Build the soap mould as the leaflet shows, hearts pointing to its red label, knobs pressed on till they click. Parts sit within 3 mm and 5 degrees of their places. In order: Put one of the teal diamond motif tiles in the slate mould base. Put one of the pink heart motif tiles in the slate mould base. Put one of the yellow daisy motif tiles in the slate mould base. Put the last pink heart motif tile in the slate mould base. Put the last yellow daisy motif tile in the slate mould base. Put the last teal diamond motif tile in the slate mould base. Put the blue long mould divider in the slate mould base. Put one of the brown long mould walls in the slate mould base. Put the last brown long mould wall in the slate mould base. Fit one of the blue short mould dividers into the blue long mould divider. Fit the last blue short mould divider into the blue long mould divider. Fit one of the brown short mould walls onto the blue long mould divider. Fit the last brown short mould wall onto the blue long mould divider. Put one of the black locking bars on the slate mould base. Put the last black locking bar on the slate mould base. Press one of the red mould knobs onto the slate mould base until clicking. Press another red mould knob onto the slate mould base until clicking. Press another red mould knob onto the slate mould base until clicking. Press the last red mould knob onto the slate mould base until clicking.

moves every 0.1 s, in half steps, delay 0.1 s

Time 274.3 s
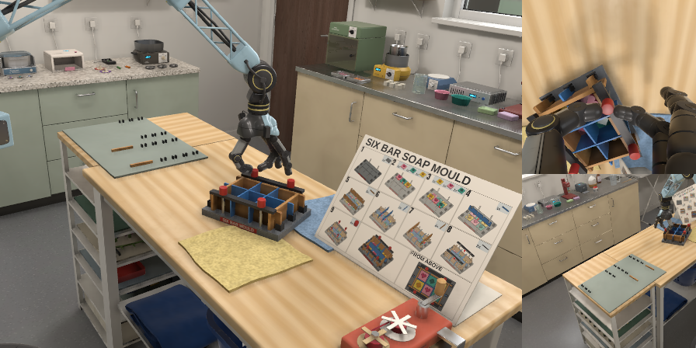C524 R505644588501600498589500546017t500477658i530595676m500517661r470595676e416503572

Rt500490500i500516491m500510500r500518490
Rt500490499i500517491m500511499r500520488
Rt500490501i500516490m500511500r500518488
Rt500492503i500513491m500509501r500513490
Rt500495502i500512491r500509493
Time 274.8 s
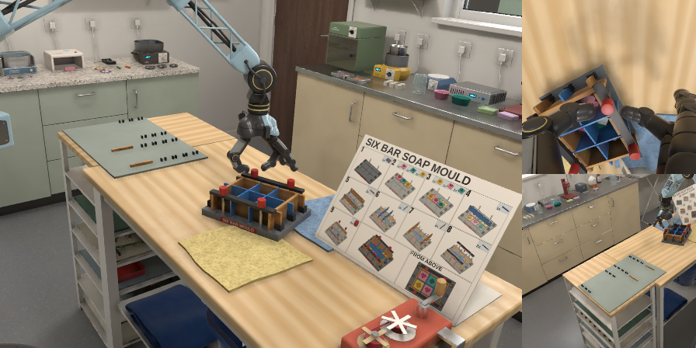C524 R505644588501600498589500546042t500466658i530613666m500531660r470616664e416503572

Rt500498500i500509493r500506495
R498496501r500504497
R498478501
R500454500i500501499
R500426500
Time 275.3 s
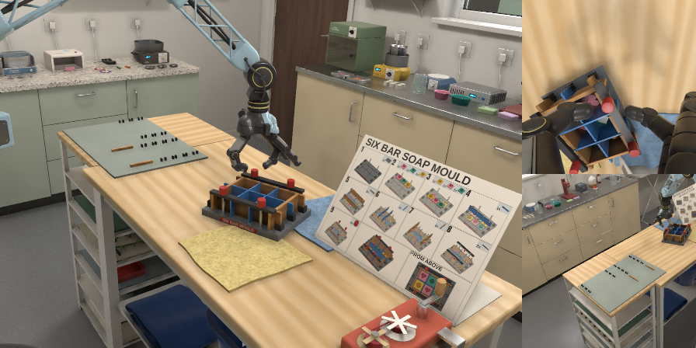C524 R505641588501600498589500546049t500462659i530623659m500535661r470625657e416502572

R500408500i500502498
R500402500
R501406497
R502422499i500503497
R500442500
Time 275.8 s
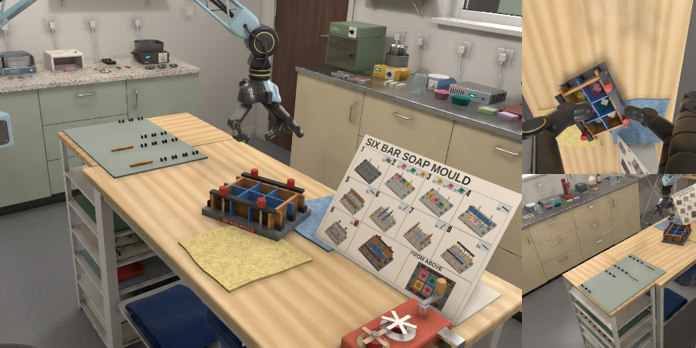C524 R505618588502600498589499546049t500462659i530622659m500535661r470625657e408490569

R500470500
R500488500
hold
hold
hold
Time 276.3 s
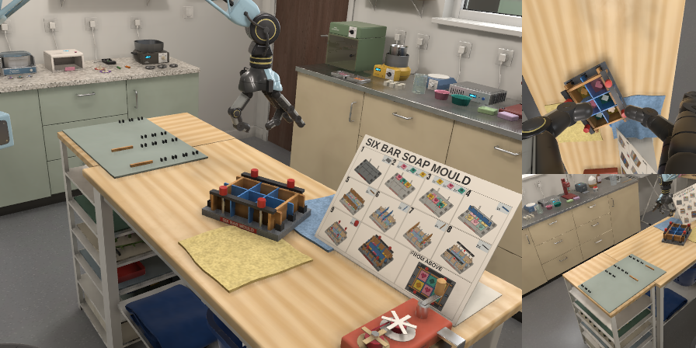C524 R504612588501600498589500546049t500462659i530623659m500535661r470625657e406487568

hold
hold
hold
hold
hold
